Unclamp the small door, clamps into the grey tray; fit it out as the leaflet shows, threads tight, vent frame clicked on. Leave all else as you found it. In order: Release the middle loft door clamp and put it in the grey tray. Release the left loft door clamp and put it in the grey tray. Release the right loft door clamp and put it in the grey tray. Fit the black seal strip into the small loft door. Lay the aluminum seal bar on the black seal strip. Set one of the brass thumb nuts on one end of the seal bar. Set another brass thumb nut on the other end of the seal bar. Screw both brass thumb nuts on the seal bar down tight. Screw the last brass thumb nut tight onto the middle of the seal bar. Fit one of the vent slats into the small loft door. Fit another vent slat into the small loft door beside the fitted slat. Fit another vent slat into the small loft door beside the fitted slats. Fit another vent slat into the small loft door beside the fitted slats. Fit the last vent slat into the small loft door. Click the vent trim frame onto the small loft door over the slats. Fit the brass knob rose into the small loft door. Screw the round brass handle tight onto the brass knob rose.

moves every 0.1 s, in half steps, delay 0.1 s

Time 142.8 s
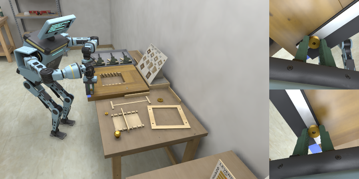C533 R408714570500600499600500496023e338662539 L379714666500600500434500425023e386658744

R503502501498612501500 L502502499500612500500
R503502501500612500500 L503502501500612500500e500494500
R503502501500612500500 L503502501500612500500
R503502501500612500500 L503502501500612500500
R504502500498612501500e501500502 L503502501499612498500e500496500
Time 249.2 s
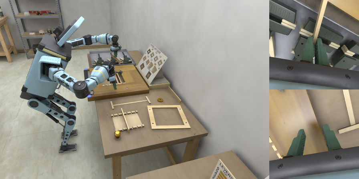C533 R463704565522597504507503400040e409666500 L447700728500600500413500450006e370652730

R538494384511588517500
R536494385508588516500
R536496385504588516500
R536496389503584514500
R535496398503578512500
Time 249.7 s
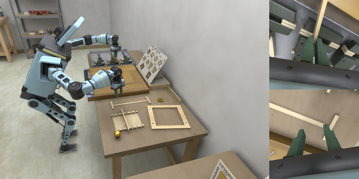C533 R474702533508600501430506429040e404664494 L447700728500600500413500450006e370652730

R526496423502560510500
R517496450500540506500
R509498475499520503500
hold
hold
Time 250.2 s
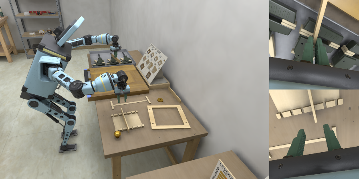C533 R479701514500600501404500472040e406663496 L447700728500600500413500450006e370652730

R505508485500498500490e499494498
R510516466500500500500
R515522445
R520530430
R521534423
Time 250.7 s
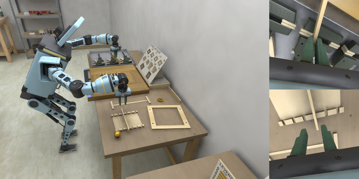C533 R481704507500600500404500472030e406663496 L447700728500600500413500450006e370652730

R520536425
R517536440
R512538459
R506540478497500499500
R503538492
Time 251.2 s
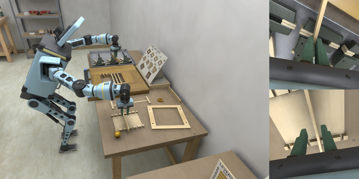C533 R486714490500600501404500472030e410664501 L447700728500600500413500450006e370652730

R501534497
R502528499
R500516500
R500506500
hold
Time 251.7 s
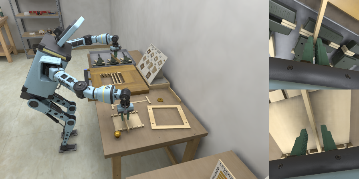C533 R486722489500600499404500472030e410667502 L447700728500600500413500450006e370652730

R500500500500500500470
hold
hold
hold
hold
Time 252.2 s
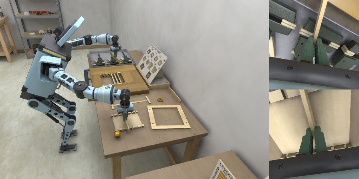C533 R486723489500600499404500472006e410667502 L447700728500600500413500450006e370652730

hold
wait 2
R501478502
R501454502
R501432502
R497420503499496498500e498462490
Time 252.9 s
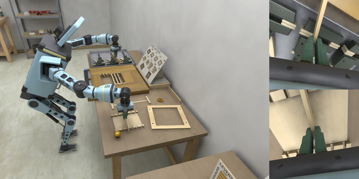C533 R486718489500600499404500471006e410666502 L447700728500600500413500450006e370652730

R488422524499484496500
R478436549499470496500
R471466569498456494500
R466490584499448492500
R460502595499442492500
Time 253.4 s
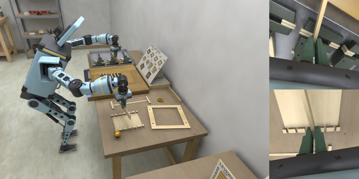C533 R483700499504600498412503452006e405661495 L447700728500600500413500450006e370652730

R455502606498434490500
R455502614498430490500e480500482
R454502617496430491500
R453502615496430489500
R453502615493430488500
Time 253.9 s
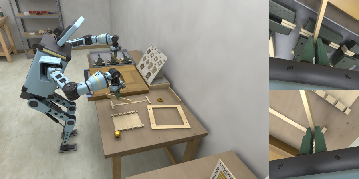C533 R471701527514599501456507410006e398662488 L447700728500600500413500450006e370652730

R453502615491430488500
R455502616489430487500
R457502616488430485500e531504531
R455502614486432486500e536504537
R455500614486434486500e543506550
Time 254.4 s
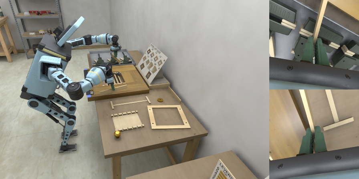C533 R458701559525597504521499402006e403664493 L447700728500600500413500450006e370652730

R455502614486434486500e547506559
R455500614483434485500e550504566
R454500613481434484500e550502579
R454500613478434483500e549500592
R455500614478436483500e546494600
